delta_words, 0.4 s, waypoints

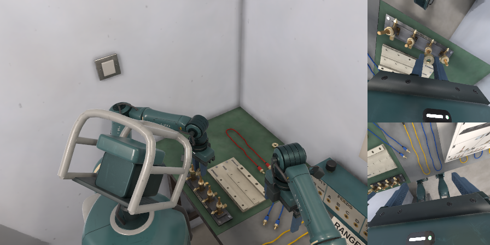R 200 829 594, 0 100 0, 39 0 -92, 110. L -19 971 889, -1 100 -1, -69 0 72, 25. Base. Camera 1096, -5 64 77, 100 8 0

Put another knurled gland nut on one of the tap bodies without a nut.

R right 0 L down 5 near 1 tipaway 0 close 10
